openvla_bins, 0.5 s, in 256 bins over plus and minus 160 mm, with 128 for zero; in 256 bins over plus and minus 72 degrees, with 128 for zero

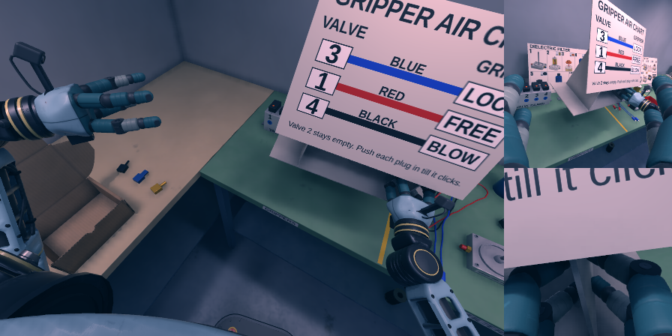R 384 24 549, 37 -73 57, 90 44 -2, 0, tips 18 -9 131, 19 3 130, -19 8 131, -19 -4 130. L -177 -115 365, 90 -30 32, 44 51 -74, 112, tips 19 66 131, 19 -66 131, -19 -66 131, -19 66 131. Base. Camera 665, 0 -62 -79

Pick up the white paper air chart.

203 134 82 131 133 147 0 128 128 128 128 128 128 128 128 128 128 128 128 129 128 128 128 128 128 255 128 128 128 128 128 128 128 128 128 128 128 128 128 128 128
